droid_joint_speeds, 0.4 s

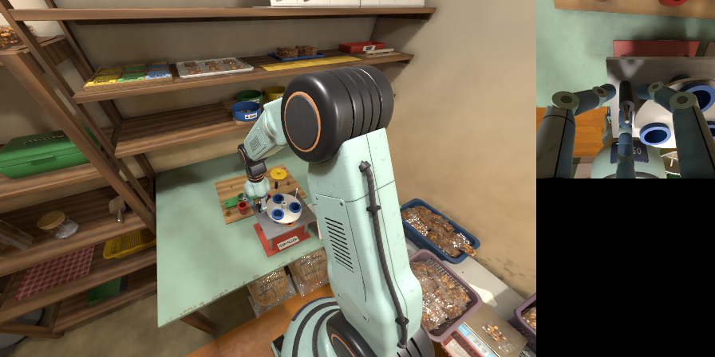R joints -4 25 108 -3 46 125, 460 25 1000, -5 -4 -100, -48 -87 5, 28, tips 0 -22 147, 19 11 147, -19 11 147. Torso joints 320. Base. Head -24 44. Camera 43 176 1576, 65 -30 -70, -41 -91 0

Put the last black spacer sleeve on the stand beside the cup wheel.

[0.00, -0.16, -0.10, 0.01, 0.25, -0.02, 0.75, 0.000, -0.009, -0.001, 0.011, 0.006, 0.000, -0.008, 0.006, 0.000, 0.000, 0.000, 0.000, 0.000, 0.00, 0.00]
